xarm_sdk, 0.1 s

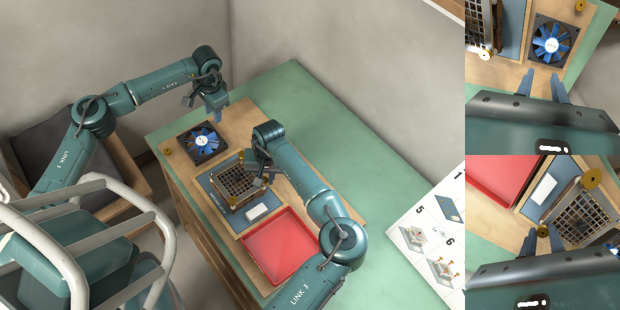R 522 -56 909, -1 1 -100, -46 89 1, 24. L 614 165 959, 0 0 -100, 38 92 0, 34. Base. Camera 39 -272 1854, 45 30 -84, 51 -86 -3
right.set_servo_cartesian([521.5, -55.5, 909.0, 179.6, -0.2, -152.9])
right.set_gripper_position(187)
left.set_servo_cartesian([613.6, 164.8, 959.5, -179.8, 0.3, 157.7])
left.set_gripper_position(260)
base.move(0.0, 0.0, 0.0)

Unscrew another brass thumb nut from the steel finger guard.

right.set_servo_cartesian([521.0, -56.4, 908.0, 179.5, -0.1, -148.6])
right.set_gripper_position(283)
left.set_servo_cartesian([613.7, 164.4, 959.4, -179.8, 0.3, 157.7])
base.move(-0.2, 0.0, 0.0)
